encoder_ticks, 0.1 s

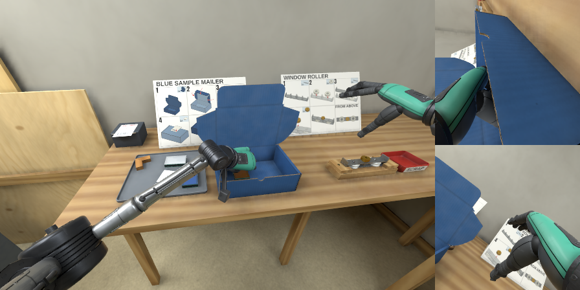R joints 37 58 -3 101 85 -41 -18, 623 -323 242, 64 31 -70, 63 31 71, 96, tips 15 -12 123, 21 106 124, 4 106 125, -13 107 122, -28 104 102. L joints 60 19 -54 89 36 -55 -37, 634 -28 19, 64 13 -76, -21 98 -1, 31, tips 13 -14 124, 14 -75 125, 6 -45 62, -10 -43 55, -22 -42 51. Torso joints 222. Base. Head 5 24. Camera 160 8 423, 84 8 -54, 9 -100 -1
2469,2705,2018,3199,3010,1582,1845,96,15,-12,123,21,106,124,4,106,125,-13,107,122,-28,104,102,2726,2260,1431,3058,2460,1424,1627,31,13,-14,124,14,-75,125,6,-45,62,-10,-43,55,-22,-42,51,222,0,0,2048,2105,2321

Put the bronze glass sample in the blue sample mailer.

2469,2705,2018,3199,3010,1582,1845,96,15,-12,123,21,106,124,4,106,125,-13,107,122,-28,104,102,2720,2260,1429,3056,2456,1431,1627,16,15,-37,120,18,-52,120,6,-45,62,-10,-43,56,-22,-42,51,222,0,0,2048,2104,2322
